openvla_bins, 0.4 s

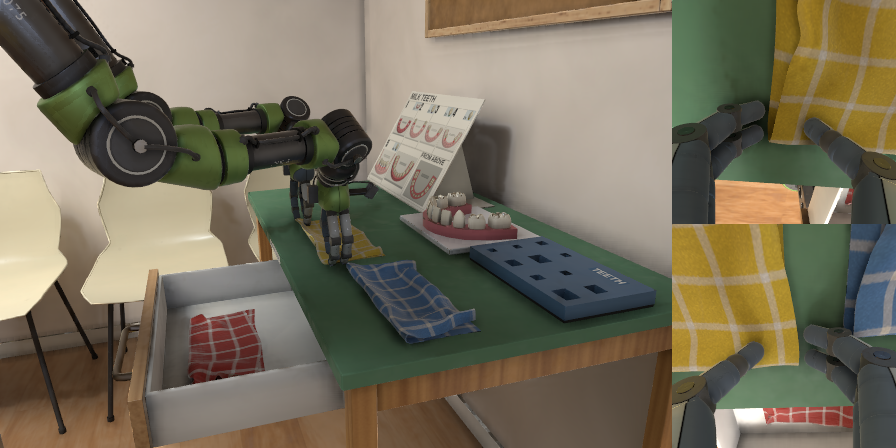R -4 53 988, 3 95 32, 30 30 -91, 34, tips 0 -26 146, 12 25 147, -12 25 147. L -74 -18 1224, 4 96 28, 30 25 -92, 34, tips 0 26 146, 12 -25 147, -12 -25 147. Base. Camera 1147, -4 -95 -30

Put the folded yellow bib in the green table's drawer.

128 130 129 128 128 128 69 128 128 128 128 128 128 128 128 128 128 130 129 128 128 128 69 128 128 128 128 128 128 128 128 128 128 128 128
